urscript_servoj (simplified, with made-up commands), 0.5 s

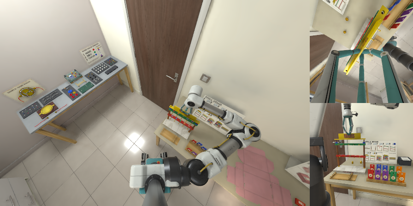R joints 94 67 -80 128 98 -100 -82, 458 -291 362, 1 -1 -100, -81 59 -1, 1, tips 0 -9 199, 4 4 198, -4 4 199. Torso joints 464. Base. Camera 47 -12 1195, 53 -1 -85, -3 -100 -1
servoj([1.6373, 1.1674, -1.3984, 2.2260, 1.7191, -1.7439, -1.4368])
rq_move(254)
set_thumb([0.000, -0.009, 0.199])
set_index([0.004, 0.004, 0.198])
set_middle([-0.004, 0.004, 0.199])
set_torso([0.464])
set_base([0.000, 0.000, 0.0000])

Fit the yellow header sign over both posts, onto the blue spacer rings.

servoj([1.6205, 1.1724, -1.4051, 2.2341, 1.7004, -1.7300, -1.4369])
rq_move(224)
set_thumb([-0.001, 0.010, 0.192])
set_index([-0.017, -0.012, 0.187])
set_middle([0.016, -0.012, 0.188])
